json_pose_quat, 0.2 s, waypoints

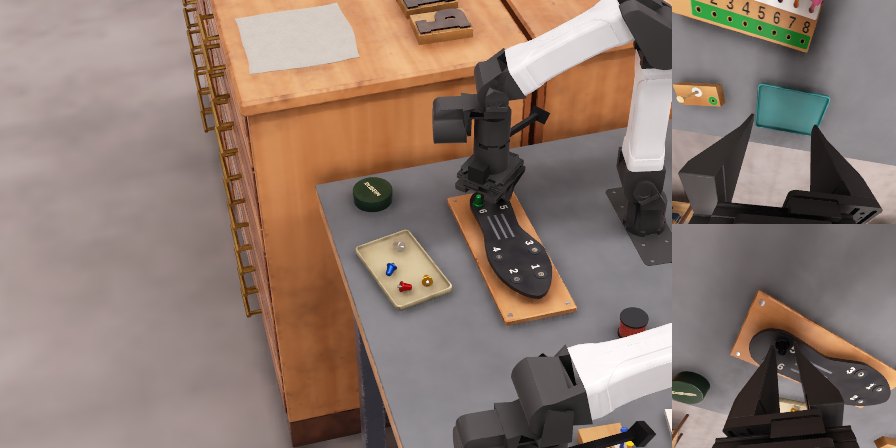R 288 -374 833, 1 0 -100, -71 70 0, 25. L 396 294 889, 1 -4 -100, -4 100 -4, 75. Camera 725 1032 2048, -8 -75 -66, -99 16 -6
{"right": {"position": [0.288, -0.374, 0.833], "rotation": [0.003, -0.385, 0.923, -0.001], "gripper": 0.025}, "left": {"position": [0.396, 0.294, 0.889], "rotation": [0.002, -0.020, 1.000, -0.020], "gripper": 0.075}}

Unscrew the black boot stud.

{"right": {"rotation": [0.004, -0.176, 0.984, 0.000]}}
